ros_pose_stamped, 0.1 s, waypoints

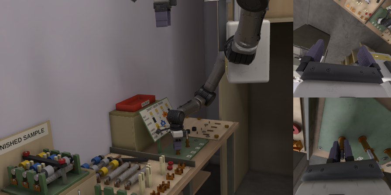R 354 -43 50, 0 0 -100, 26 -97 0, 14. L 327 461 729, 0 0 -100, 0 -100 0, 94. Base. Camera 173 1678 756, 18 -95 -23, -98 -17 -7
right_pose: {position: {x: 0.3541, y: -0.0428, z: 0.0497}, orientation: {x: 0.991, y: 0.131, z: -0.001, w: 0.000}}
right_gripper: {position: 0.0144}
left_pose: {position: {x: 0.3270, y: 0.4613, z: 0.7292}, orientation: {x: 1.000, y: 0.000, z: 0.000, w: 0.000}}
left_gripper: {position: 0.0940}
base: {forward: 0.0000, left: 0.0000, turn_left: 0.000}

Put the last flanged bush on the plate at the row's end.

right_pose: {position: {x: 0.3540, y: -0.0426, z: 0.0476}, orientation: {x: 0.991, y: 0.134, z: 0.003, w: -0.001}}
right_gripper: {position: 0.0284}
left_pose: {position: {x: 0.3271, y: 0.4611, z: 0.7292}, orientation: {x: 1.000, y: 0.000, z: 0.000, w: 0.001}}
base: {forward: 0.0000, left: -0.0001, turn_left: 0.001}
